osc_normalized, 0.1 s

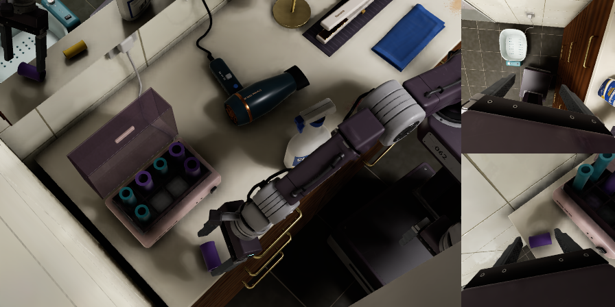R 688 -240 70, 48 -13 -87, -27 -96 0, 80. L 383 46 214, 0 0 -100, 0 -100 0, 110. Camera 803 -13 1232, -22 -31 -92, -82 58 0

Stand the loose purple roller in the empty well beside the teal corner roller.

[0.000, -0.002, -0.044, 0.000, 0.000, 0.000, -0.45, 0.000, 0.000, 0.000, 0.000, 0.000, 0.000, -1.00]
